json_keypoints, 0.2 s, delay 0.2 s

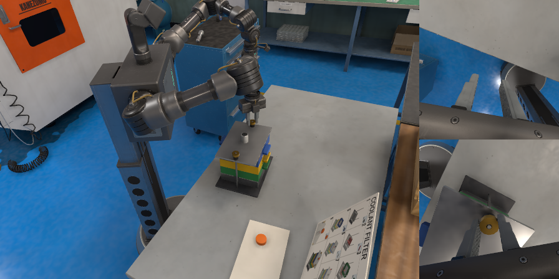R 476 -1 218, 0 0 -100, 95 32 0, 28. L 499 360 277, 0 0 -100, -35 -94 0, 35. Base. Camera 379 -1093 1041, -7 76 -64, 100 2 -9
{"right": {"points": [475.7, -0.6, 338.4, 453.4, -8.2, 218.3, 498.7, 7.0, 218.5]}, "left": {"points": [499.2, 360.5, 396.6, 489.2, 334.4, 276.6, 508.5, 386.4, 276.5]}, "base": [0.0, 0.0, 0.000]}

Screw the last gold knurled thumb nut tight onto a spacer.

{"right": {"points": [475.1, -1.2, 338.2, 465.0, -1.8, 218.2, 485.8, -0.6, 218.2]}, "left": {"points": [498.9, 359.9, 396.9, 489.0, 333.8, 276.9, 508.2, 385.9, 276.9]}}
